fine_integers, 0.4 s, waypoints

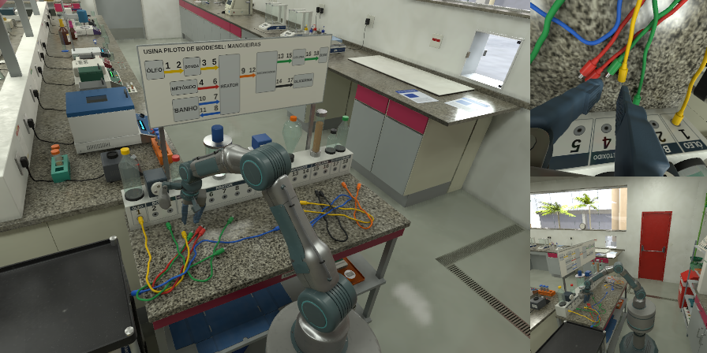R 591 308 79, 14 15 -98, 11 98 17, 26. Base. Camera -452 389 962, 78 -30 -55, -33 -94 4
59126,30787,7897,1873,29914,2475,2603,0,0,0

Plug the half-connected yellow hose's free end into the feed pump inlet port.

59967,33710,2656,-1244,31247,3051,2196,-2,-2,-6
